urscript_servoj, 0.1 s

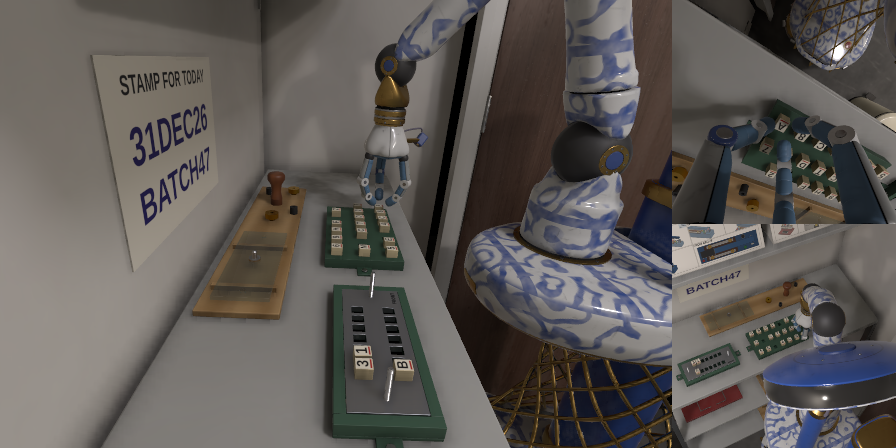R joints -5 11 -28 127 8 43 -118, 383 -116 51, 1 0 -100, -1 100 0, 24, tips 0 -20 147, 17 10 147, -17 10 147. Torso joints 479. Base. Camera 492 611 307, -3 -91 -40, -100 0 5
servoj([-0.0951, 0.1941, -0.4837, 2.2168, 0.1404, 0.7532, -2.0597])
rq_move(213)
set_thumb([0.000, -0.020, 0.147])
set_index([0.017, 0.010, 0.147])
set_middle([-0.017, 0.010, 0.147])
set_torso([0.479])
set_base([0.000, 0.000, 0.0000])

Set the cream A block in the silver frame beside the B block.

servoj([-0.0966, 0.1965, -0.4830, 2.2199, 0.1384, 0.7448, -2.0561])
rq_move(212)
set_base([0.000, 0.000, -0.0004])
